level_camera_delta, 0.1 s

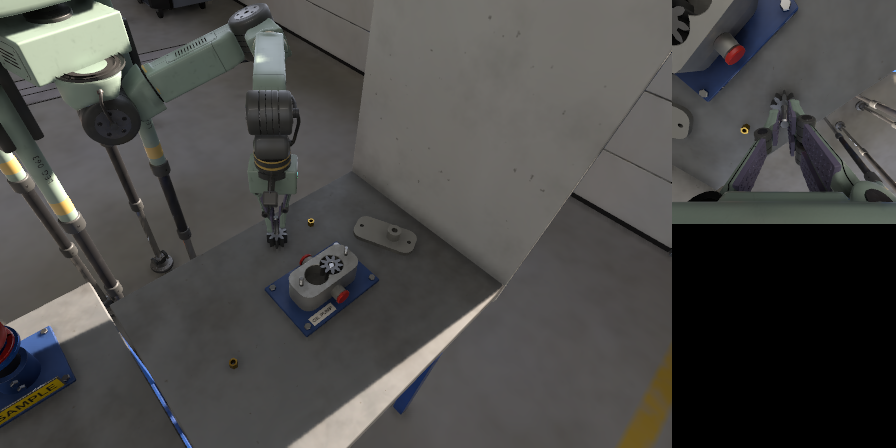R -80 592 540, 0 100 0, -100 0 -3, 10. Base. Camera 1501, 5 74 67, 100 -7 0

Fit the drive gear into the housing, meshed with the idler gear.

R501494499500499500491 B500500500
